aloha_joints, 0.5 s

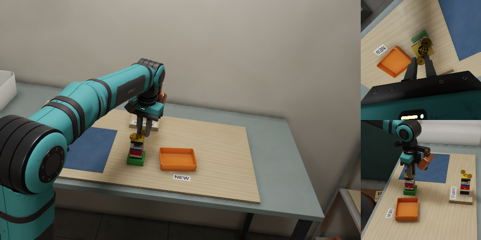R joints 5 -2 102 0 79 1, 638 -49 952, 0 0 -100, 10 99 0, 19. Camera -322 -348 1652, 83 15 -53, 26 -96 13
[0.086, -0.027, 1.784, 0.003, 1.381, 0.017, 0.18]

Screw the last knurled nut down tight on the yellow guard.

[0.087, -0.026, 1.784, 0.003, 1.386, 1.293, 0.00]
